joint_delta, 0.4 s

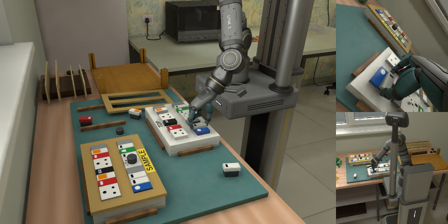R joints -23 17 35 133 -79 40 121, 326 257 874, 0 -2 -100, 100 1 0, 23, tips 12 14 104, 14 63 105, 5 37 53. Torso joints 537. Base. Camera 681 949 1321, -30 -83 -46, -94 34 0

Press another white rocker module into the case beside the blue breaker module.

R486538484498448504549485t503535487i503465486m500500500 B500500500
